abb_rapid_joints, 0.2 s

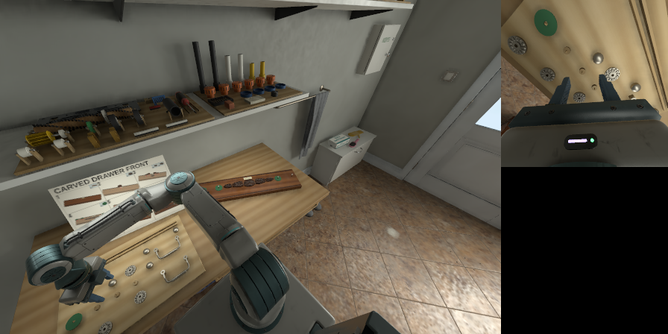R joints 4 87 90 103 -87 90 43, 425 359 86, -1 -1 -100, 83 -56 0, 53. Torso joints 582. Base. Camera -14 94 761, 55 -50 -67, -67 -74 0
MoveAbsJ [4.4,87.1,89.9,103.0,-86.7,89.6,42.9], vmax, fine, tool0;
g_MoveTo 52.9;
Set_torso [582.2];
Set_base [0.0,0.0,0.0];

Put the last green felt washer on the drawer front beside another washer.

MoveAbsJ [-3.7,87.6,89.6,94.1,-87.5,89.5,42.5], vmax, fine, tool0;
Set_torso [585.4];
